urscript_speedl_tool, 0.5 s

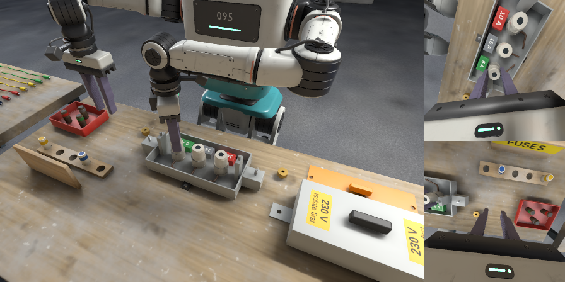R -322 394 576, 0 100 -1, -91 0 41, 36. L -109 451 482, 0 100 -1, 14 -1 -99, 35. Base. Camera 521, -1 68 73, 100 2 0

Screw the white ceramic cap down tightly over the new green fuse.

speedl(in_tool([0.000, 0.000, 0.000, 0.00, 0.00, 0.00]), a=5) # right
rq_move(183) # right
speedl(in_tool([0.000, 0.000, 0.001, 0.01, -0.01, 2.08]), a=5) # left
rq_move(205) # left
set_base([0.000, 0.000, 0.000])
